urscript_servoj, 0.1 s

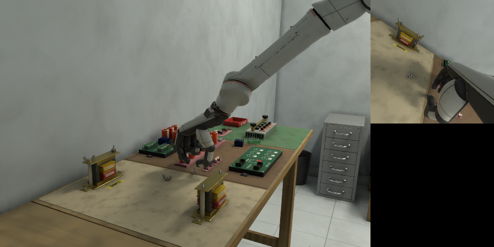R joints -1 26 106 -38 17 39, 719 5 28, 0 0 -100, 98 -21 0, 11, tips 24 43 155, 25 90 157, 8 61 105, -14 57 94, -30 56 85. Torso joints 441. Camera 278 922 409, 44 -87 -23, -89 -46 1
servoj([-0.0213, 0.4472, 1.8466, -0.6596, 0.2891, 0.6871])
rq_move(234)
set_thumb([0.024, 0.043, 0.155])
set_index([0.025, 0.090, 0.157])
set_middle([0.008, 0.061, 0.105])
set_ring([-0.014, 0.057, 0.094])
set_little([-0.030, 0.056, 0.085])
set_torso([0.441])

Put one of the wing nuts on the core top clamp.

servoj([-0.0238, 0.4767, 1.8533, -0.7418, 0.2567, 0.7914])
set_thumb([0.024, 0.043, 0.154])
set_index([0.024, 0.090, 0.157])
set_ring([-0.015, 0.057, 0.094])
